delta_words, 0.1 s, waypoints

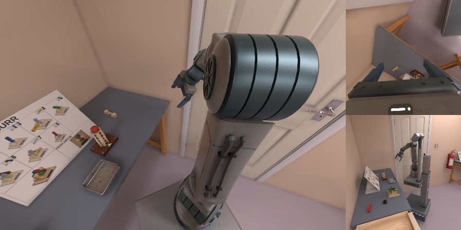R 20 393 527, -45 87 22, 24 35 -91, 110. Base. Camera 635, 0 71 70, 100 0 0

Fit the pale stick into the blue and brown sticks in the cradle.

R right 1 tipaway 0 B554507645
